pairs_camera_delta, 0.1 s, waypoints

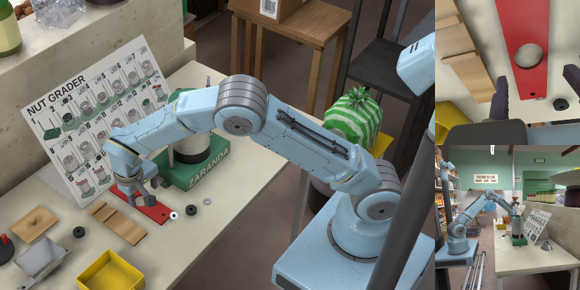R -213 143 1348, 0 72 70, 63 -54 55, 68. Base. Camera 1091, 0 -71 -70

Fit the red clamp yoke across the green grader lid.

position x=-1 y=+1 z=+3 rotation rx=+0.0 ry=-0.5 rz=-0.2 | base forward=+0 left=+0 turn_left=+0.0
